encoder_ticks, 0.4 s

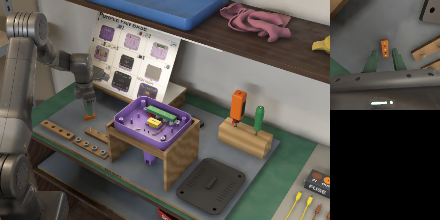R joints 6 59 70 0 51 -121, 642 -126 838, 0 0 -100, -91 -42 0, 32. Torso joints 482. Camera -757 -458 1908, 79 1 -61, 1 -100 -1
2117,2716,2847,2052,2627,672,32,482

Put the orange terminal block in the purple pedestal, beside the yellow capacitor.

2117,2746,2846,2052,2599,671,32,482
